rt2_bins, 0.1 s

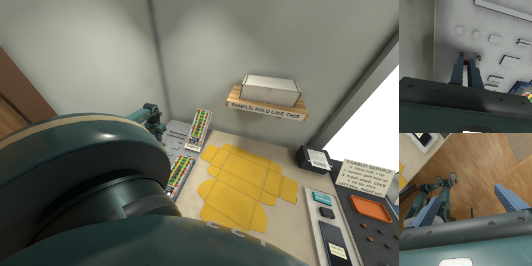R 284 -394 400, 0 0 -100, 0 -100 0, 110. L 307 661 44, 0 1 -100, 43 -90 0, 10. Base. Head 47 41. Camera 87 62 612, 51 55 -66, 73 -68 0

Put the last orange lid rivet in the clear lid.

0 128 128 128 128 128 128 0 130 112 134 128 128 128 241 128 128 128 128 128
